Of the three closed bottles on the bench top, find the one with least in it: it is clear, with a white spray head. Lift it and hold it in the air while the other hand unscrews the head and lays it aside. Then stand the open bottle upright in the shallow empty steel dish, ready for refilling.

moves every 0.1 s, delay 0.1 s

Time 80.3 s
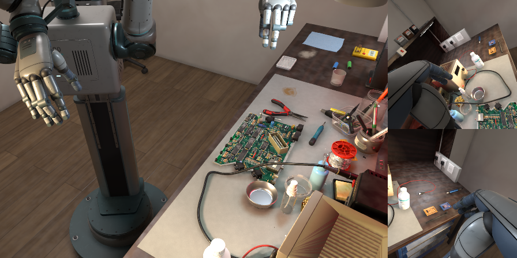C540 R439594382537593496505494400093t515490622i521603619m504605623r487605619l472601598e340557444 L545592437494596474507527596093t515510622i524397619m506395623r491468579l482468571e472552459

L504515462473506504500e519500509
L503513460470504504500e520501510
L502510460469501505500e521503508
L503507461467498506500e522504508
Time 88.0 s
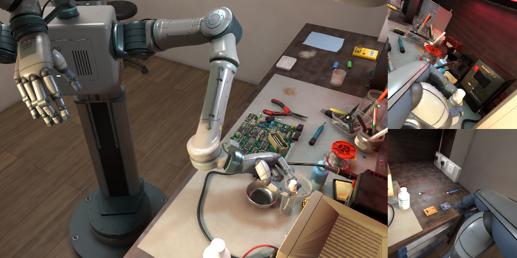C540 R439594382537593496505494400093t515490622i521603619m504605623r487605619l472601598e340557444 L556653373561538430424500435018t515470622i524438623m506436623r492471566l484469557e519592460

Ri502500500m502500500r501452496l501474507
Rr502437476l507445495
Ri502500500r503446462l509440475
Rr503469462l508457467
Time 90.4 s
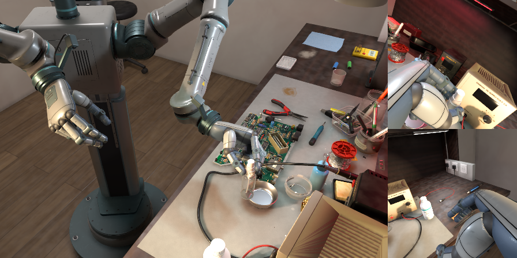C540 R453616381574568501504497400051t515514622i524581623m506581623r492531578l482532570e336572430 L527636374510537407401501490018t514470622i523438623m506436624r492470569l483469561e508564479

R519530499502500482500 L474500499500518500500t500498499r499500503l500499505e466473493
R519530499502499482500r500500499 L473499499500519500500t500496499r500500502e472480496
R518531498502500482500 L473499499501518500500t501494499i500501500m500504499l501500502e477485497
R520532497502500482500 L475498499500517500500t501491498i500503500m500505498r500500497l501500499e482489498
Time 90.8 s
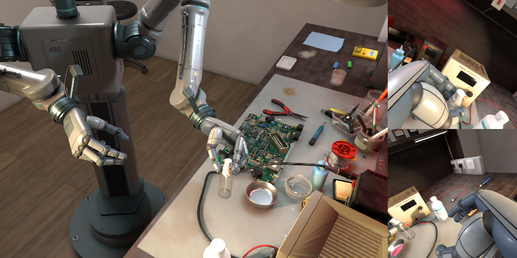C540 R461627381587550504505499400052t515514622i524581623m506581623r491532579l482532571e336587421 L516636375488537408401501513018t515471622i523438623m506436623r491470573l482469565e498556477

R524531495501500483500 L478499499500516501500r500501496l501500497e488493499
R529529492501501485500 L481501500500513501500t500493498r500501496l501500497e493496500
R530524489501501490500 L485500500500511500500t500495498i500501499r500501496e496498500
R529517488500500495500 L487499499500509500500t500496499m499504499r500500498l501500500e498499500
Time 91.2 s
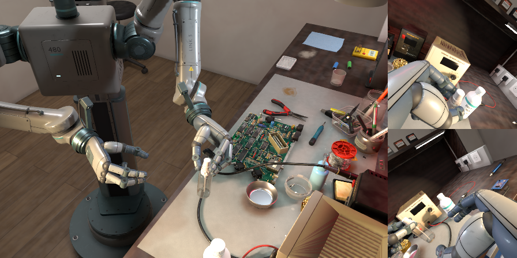C540 R472639379596527505505500400052t515514622i524581623m506581623r491532579l482532571e341615414 L505636375467537413407500535017t515470622i524439623m507436623r492470571l483469563e491552476

R526510488 L491498499500506500500t500497499i499500500m500503499r500499500l501500502e499499501
R524507489 L496499500t500495499l500500503e500500501
R516505492500501500500 L500500500500501500500e501500500
R507502496 Lt500494499i500501500m500504499r500500499
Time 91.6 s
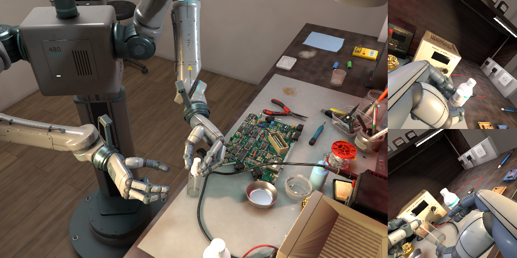C540 R485645374597523505505500400052t515514622i524581623m506581623r491532579l482532571e355625413 L501636375459538417410500544018t515470622i523438623m507436623r492470571l483469563e490552476

R501500499 Lt500494498m499504498l501500500
hold
Lt500495499
Lt500495499
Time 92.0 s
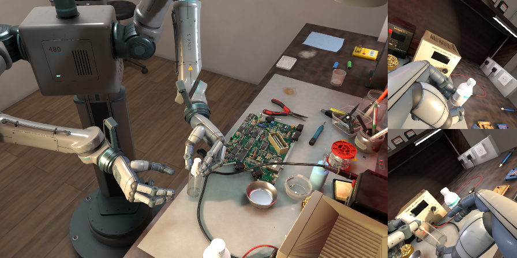C540 R485645373597523505505500400052t515514622i524581623m506581623r491532579l482532571e355625414 L501636375459538417410500544018t515470622i523438623m506436623r492470571l483469563e491552476

R502500500t500503500i500498500m500498500 Lt501490497i500504499m500506498r500501498l501499500
R511496501498500503500t500508499i500496500m500496500r500499498l500500499 Lr500501496l501500498
R522493503496500507500t500502500i500498500m500498500r500500499l500501500 Ll501500497
R528494504496500507500t501509498i500496500m500495499r500499498l501500499 Lt501488496i499505499m500508497r500501496l501500497
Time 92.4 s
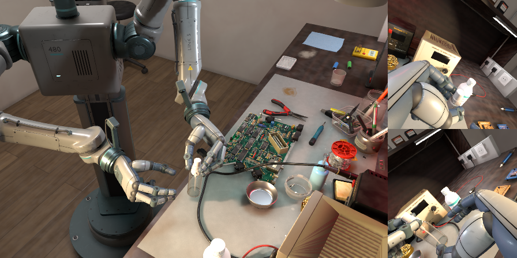C540 R489645373597526504505498400045t515518622i524579623m506578623r491531578l482532570e361620413 L501636375459538417410500544017t515470622i524439622m506436623r492471569l483469562e491552476

R527498503497500504500t500498500i500501500m500501500r500500501l501500501 Lt501485495i499506499m500509497r499501496l501500497
R524500502499500502500t500504499i500496500m500497500r500500499l501500500 Lm500510497r499500496
R520501501t499495501i500501500m500502501r500501500l500500501 L499500500t500486496m500509497l501500498
R516501501i500501500r500500499 Lt500489496i499503499m499507497r500500497
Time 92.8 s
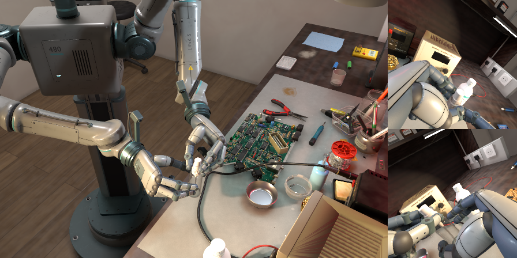C540 R499644374595531504505495400042t515520621i524577623m506577623r491531578l482532570e370617415 L501636375459538417410500544016t515469622i524440622m507437623r492471566l483470558e491552476

R513501502m500502500e513504504 Lt500492498i499502500m499506498r500500498
R508501501t500498500e507504503 Lt500493498i500501500m499504498r500499499l501500501
Re503503501 Lt500495499i500499500m500503499r499499502l501499504e500501500
Lt500495499r499499504l501499505
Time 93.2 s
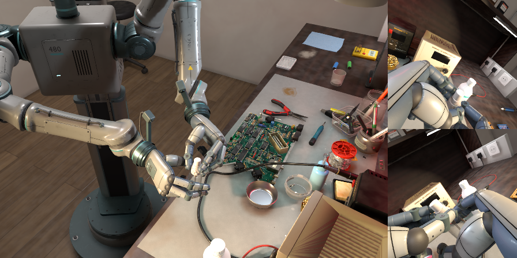C540 R505644375595532504505495400046t515517622i524578623m506578623r491531578l482532570e376618416 L501636375459538417410500544017t515470622i523440622m506437623r492471564l483470557e491552476

Lt500496499r499500505l500499506
Lm500503499r500500504l500500506
Lt500497499r500500504
R500500500 Ll501499504
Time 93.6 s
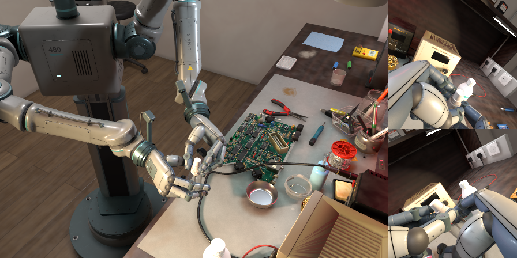C540 R505644375595532503505495400047t515516622i524578623m506578623r491531578l482532570e376618416 L501636375459538417410500544018t515470622i523438623m506436623r492470571l482469563e491552476

R500500500t500505500i500495500m500495500 Lt500496499
Lt500493498i500502500m500504499
Rt500505500i500495500m500495500 Lt500492498r500500498l501500499
Rt500504500i500494500m500495500 Lr500500497l501500498
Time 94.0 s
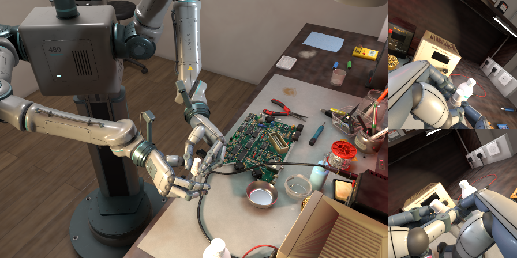C540 R505644375595532503505495400039t515520622i524574623m506574623r491531578l482532570e376618416 L501636375459538417410500544018t515470622i523439623m506436623r492470573l483468566e491552476

Rt500503500i500494500m500495500 Lt500493498m500505498
Rt500504500i500494500m500495500 Lt500494498r500500497
Rt500504500i500494500m500495500 Lt500495499i500501500m500504499
Rt500504500i500494500m500495500 Lr500500499l500500501
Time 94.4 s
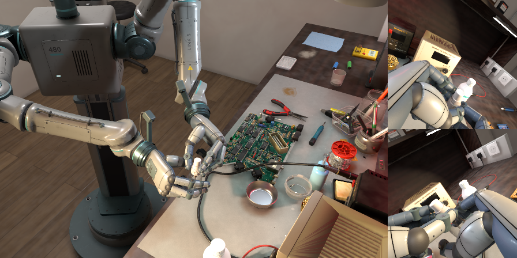C540 R505644375595532503505495400029t515524622i524568623m506568623r491531578l482532570e376618416 L501636375459538417410500544017t515470622i524439623m507437623r492470571l483469563e491552476

Rt500504500i500499500m500495500 Lm500504499
Rt500505500m500495500 Lm500503499
Rt500505500m500495500 Lt500495499r499500500
Rt500505500m500495500 Lt500496499r499500501l501500502
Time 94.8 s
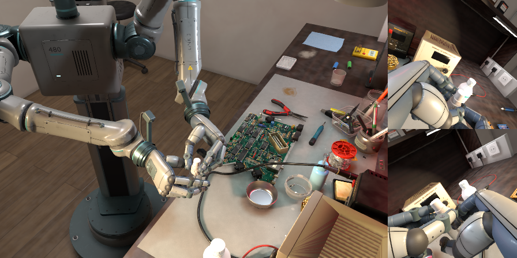C540 R505644374595532503505495400020t515529622i524566623m506562623r491531578l482532570e376618416 L501636375459538417410500544018t515471622i524439623m507437623r492470571l482469564e490552476

Rt500505500m500495500 Lm500502499r499500502l501500503
Rt500505500m500495500 Li499500500
Rt500505500m500495500 Lt500497499r500500502l500499503
Rt500507497i499492498m500497498
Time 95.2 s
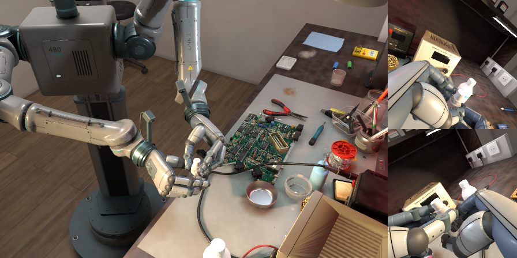C540 R505644375595532504505495400014t515533622i524567623m506558623r491531578l482532570e376618416 L501636375459538417410500544018t515471623i524439623m507437623r491470573l482469566e491552476

Rt501515494i499487498m499493496r500499496l501500497 Lt500495499i500501500
Rt503523489i498484496m499489493l502499496 Lt501492498i500502500m500503499r500500499l501500500
Ri498488497r500499496 Lt500490497i500503499m500504498r500500497l501500498
Ri498488497m499491496r500499496l502500496 Lm500504499r500501496l501500496
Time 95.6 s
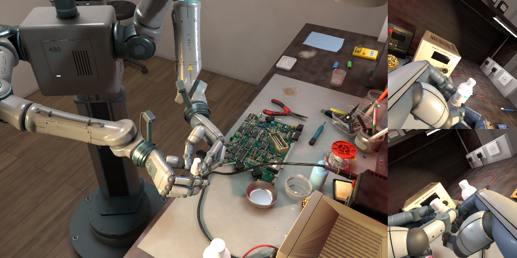C540 R505644374595532503505496400007t515537621i524562623m506555621r492531575l482531567e376618416 L501636375459538417410500544018t516471622i523439623m507437623r492470575l482468567e491552476

Rt502519492r500499496l502500496 Lt499492498r500501496l501500496
Ri499488497r500499496 Lt500488496i500504499m499506498r500501496l501500496
Rr500499496l501499496 Lt500483494i499507499m499509497r500501496l501500497
R500500500500500499500 Lr500501496l501500497
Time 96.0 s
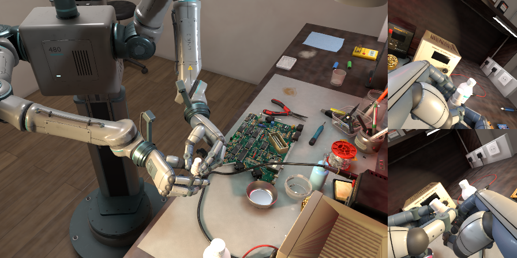C540 R505644374595531504505496400007t515537621i524563623m505554621r492530572l484531562e376618416 L501636375459538417410500544017t516470622i523439622m506437623r492471570l483469562e491552476

R501500500501500498500r500499496l500500497 Lr500501496l501500497
R502500501501500498500m500493497r500499496l500500498 Lt500485495i499506499m500507497r500500496l501500497
R502500501501500498500 Lt499488496i500503499m500505498
R501500501501500498500r500500496l500501498 Lt499491498i500501500m500504499r500500497
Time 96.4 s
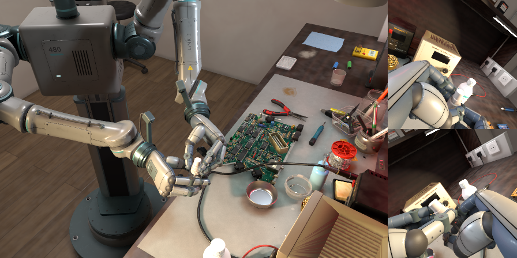C540 R505644374596529504505497400006t514537621i524562623m505554621r492529568l483530559e376620416 L501636375459538417410500544016t515470622i523440622m506438623r492472567l483469559e491552476

R501500501501500497500 Lt499493498m500503499r500499498l501500501
R502500501502500497500 Lt499494498i501500500r500499500l501500503
Rr500500497 Lt500495499m500502499r499499503l500500505
R502500501501501498500 Lt500496499i500499500r499499504l500500506
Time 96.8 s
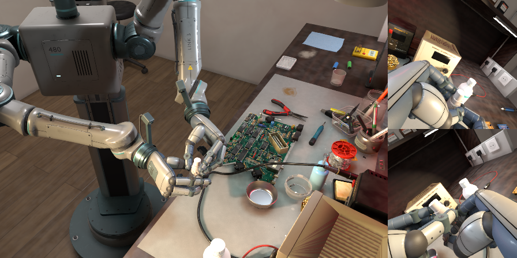C540 R506644375597525505505499400006t514537621i524562623m505554621r492528565l483531557e376622417 L501636375459538417410500544017t514470622i523439623m506437623r492471565l483469558e491552476

Lr499499504l500500506
R501500501501500499500 Lr500499504l500500505
Lt501495499i500501500m500504499
R501500500500500499500 Lt501493498i500503500m500505499r500500499
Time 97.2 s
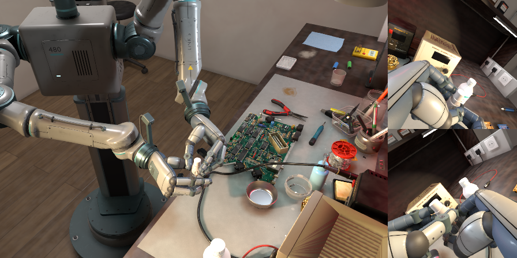C540 R506644375597523505505501400006t514537621i524562623m505554621r492528564l483531556e376624417 L501636375459538417410500544018t514470622i524438623m506436623r492470572l483469564e491552476

Lt501492498r500500497l501500499
Lr500501496l501500498
Rt504520492i497487497 Lt501494498r500501496
R499501498 L498500497t500497499i500501500m500503499r500500499
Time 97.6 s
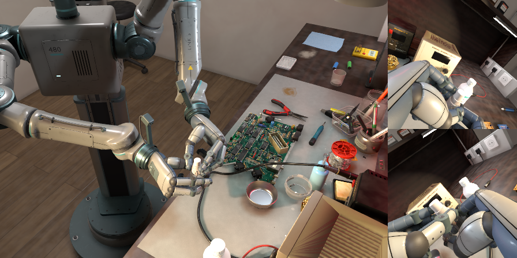C540 R506644375597522505505501400006t514537621i524562623m505554621r492528564l483531556e376624417 L501636375459538417410500544017t514470622i524439623m507436624r492470571l483469564e491552476

R495501494 L494500493500499500500t500499500i499500500m500501500r500499501l500500502e491498489
R492501489 L491500488t500502500i500498500m500498500r500499502e481497481
R489501485 L487500484499498500500t500504500i500496501m500496500e476497477
R487502482 L486500482t501509499i500488500m500490499r500500502l500500502e479499479
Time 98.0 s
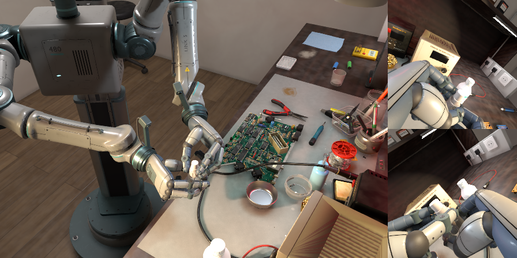C540 R505644373597522505505500400006t515536621i523562623m505554621r492528564l483531556e375625417 L500636373460538417410500544019t514471622i523439623m507436624r492470572l482469564e487551472

R487501481 L487501483500498500500t501510500i500485500m500488499r499500503l500499502e483500482
R488501484 L488501484500497500500t501507500i500487500m500491499r499499503l500499505
R489501485 L488501485i500493499m500496500r499499503
R489501486 L489500487500498500500r500499503
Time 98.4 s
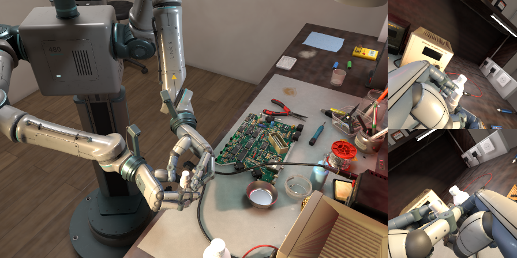C540 R499645365597522505505500400006t515536621i523561623m505554621r492528564l483531556e371625416 L494636365463537415408500540041t515480622i524424624m507424623r491469575l482469566e478551464

R491501488 L491500488i500501499l500499502
R493500491 L493500491500499500500l500499502
hold
Li500501500
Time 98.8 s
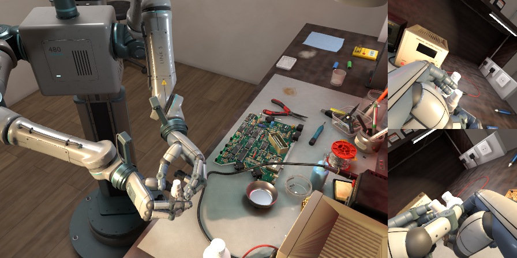C540 R495645360597522505505500400006t515536621i523561623m505554621r492528564l483531556e369625415 L489636360465537414408500538043t515481622i524423623m507423623r491468578l482468570e473552459

Lm500501500
Rm500495497
Le507501503
L501500500e524503508
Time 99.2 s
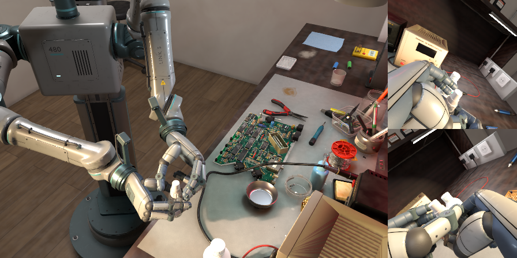C540 R495645360597522505505500400006t515536621i523561623m505554621r492528564l483531556e369625415 L490636360465537414408500538042t515481622i524424623m507424623r491468578l482468570e473552459

Le537506513
L502500501500499500500e541510514
Le541514514
L500501500e541517514
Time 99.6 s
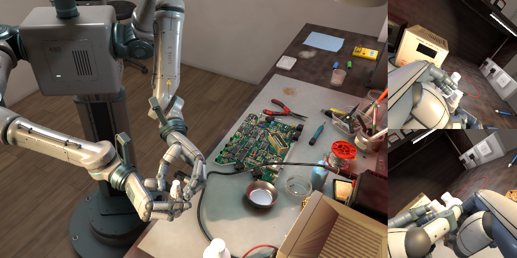C540 R495645360597522505505500400006t514536621i523561623m506554621r492528564l483531556e369625415 L490636360465537414407500538042t515481622i524424623m507424623r491468578l482468570e487555464

L500501500e539520514
L501501500501500500500e537523514
Le536526514
Le533529514
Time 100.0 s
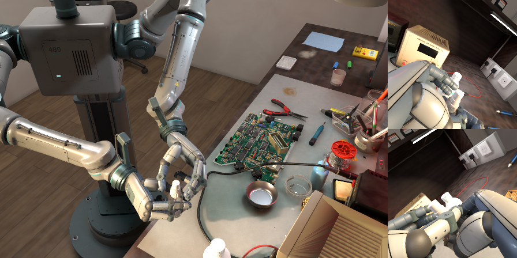C540 R495645360597522505505500400006t514536621i523561623m506554621r492528564l483531556e369625415 L490636360465538414407500538042t515481622i524424623m507424623r491468578l482468570e508566471

L500501501e531532513
Le529534512
L501501500e526536511
L501502500e523538511
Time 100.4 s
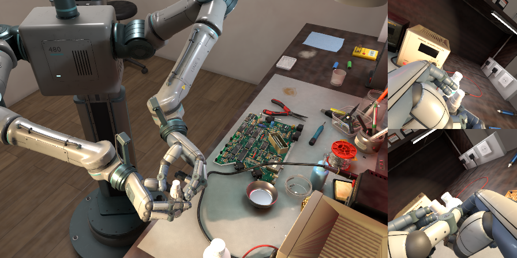C540 R495645360597522505505500400006t514536621i523561623m506554621r492528564l483531556e369625415 L489636360465538414408500538042t515481622i524424623m507424623r491468578l482468570e520581476

Rm500495498 L500501500501500501500e519539510
L500501500e514532508
L501500500500500500500e506516503
hold
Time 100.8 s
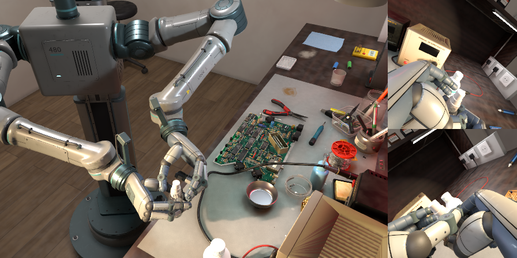C540 R495645360597522505505500400006t514537621i523561623m506554621r492528564l483531556e369625415 L490636360465538414407499538042t515481622i524424623m507424623r491468578l482468570e526593479

hold
L499501500501500499500t500499500i500501500m500502500
L499500500504500494500t500496499i500502500m500503499
L499498500508500489500t501487497i500506499m499507498r500501496l501500498
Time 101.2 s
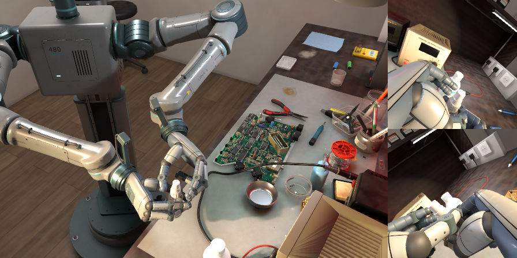C540 R495645360597522505505500400006t514537621i523561623m506554621r492528564l483531556e369625415 L490637360466540415407501538041t515481622i524424623m507425623r491468578l482468570e525591478

Rt506520491i498487496m500496498 L498497500511501487500t500495499i500502500m500503499r500500499l501500500
L498497499512501486500t501489498i500506500m500505499r500501496l501500498
L498498499512501486500t499506502i500498501m500496502r500500501l500500502
L498498499512502487500i500498500m500496501
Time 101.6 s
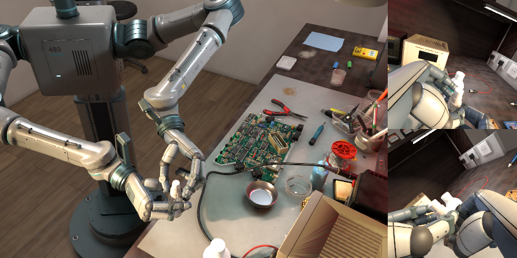C540 R495645360597522505505500400005t516538620i523561622m507554621r492528564l483531556e369625415 L489636360475558423409514540027t516472620i524429623m506430622r491469576l482468568e519579475

Rt503518492m499495498 L499498499513503488500t499509502
R500500500 L499499498513504489500t500504500
L498498498513505489500t500501500
L498499498513505490500
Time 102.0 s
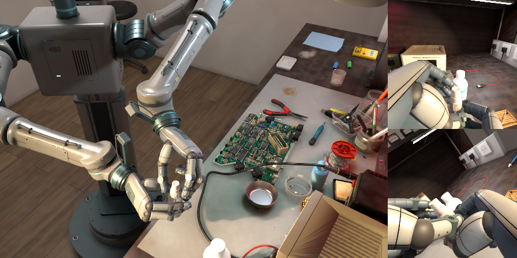C540 R495645360597522505505500400005t515538620i523561622m506554621r492528564l483531556e369625415 L489637360483574435414521547038t515479622i524426623m506426623r491469578l482468570e513572472

L499499499513506490500
L499499499514507491500
L499499498514509492500
L499500498513509493500
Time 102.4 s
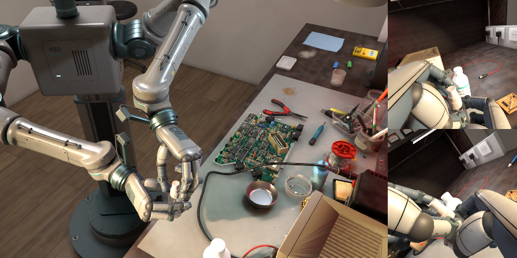C540 R495645360597522505505500400005t515538620i523561622m506554621r492528564l483531556e369625415 L489637360490587452423524559038t515479622i524426623m506426623r491469578l482468570e506565470

L500500498513510493500
L499500498513511493500
L499500499512512494500
L499500499511513495500
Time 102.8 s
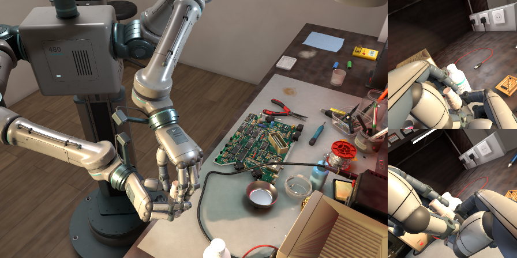C540 R495645360597522505505500400005t515538620i523561622m506554621r492528564l483531556e369625415 L489637360495596473437518576038t515479622i524426623m506426623r491469578l482468570e502562468

L499500499511513496500
L500500499511513496500
L500501499510513497500
L499501499508513498500
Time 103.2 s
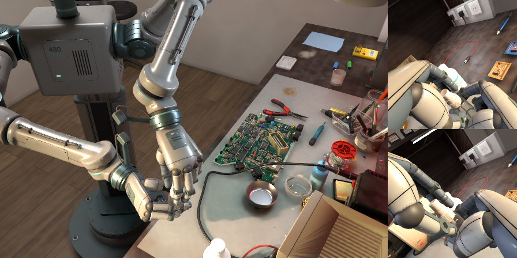C540 R495645360597522505505500400005t515538620i523561622m506554621r492528564l483531556e369625415 L489637360498599490454508588038t515479622i524426623m506426623r491469578l482468570e503564466

L500500499507512498500
Rt504517493 L500500500506510498500
hold
L500500500501502500500
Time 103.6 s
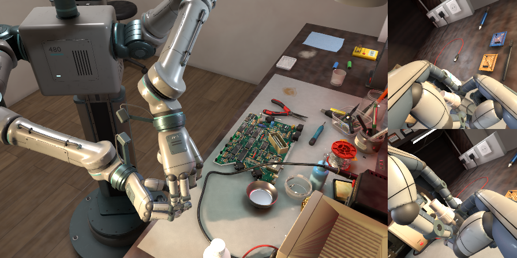C540 R495645360597522505505500400005t515538620i523561622m506554621r492528564l483531556e369625415 L489637360500600499468501595038t515479622i524426623m506426623r491469578l482468570e504566465

hold
hold
Rt504521491i498485496m500494498 Lt500494500i500504500m500504500
Rt504526487i498482494m499491496 L500500499
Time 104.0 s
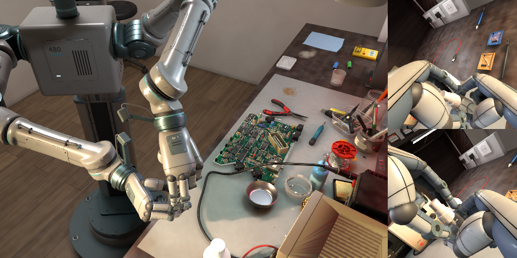C540 R495645360597522505505500400005t515537620i523561622m506554621r492528564l483531556e369625415 L489637360500600500470500595038t515479622i524426623m506426623r491469578l482468570e505566465

Rt504527487 Lm500504500
Rt505527487 Lt500495500i500504500m500504500
Lt500496500i500499500m500504500
Lt500496500m500504500
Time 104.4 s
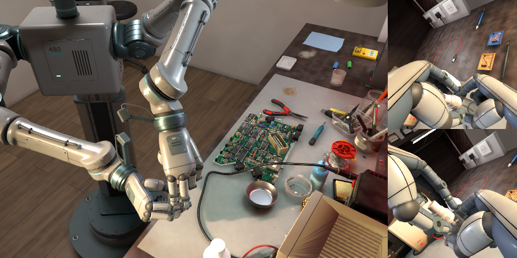C540 R495645360597522505505500400003t513538620i524559622m505553621r492528564l483531556e369625415 L489637359500600500470500595028t515473622i523429623m506430623r491469578l482468570e505566465

Lt500496500m500504500
Lt500495500m500504500
L501500500t500501500m500504500
Lt500494498i500502500m500502499
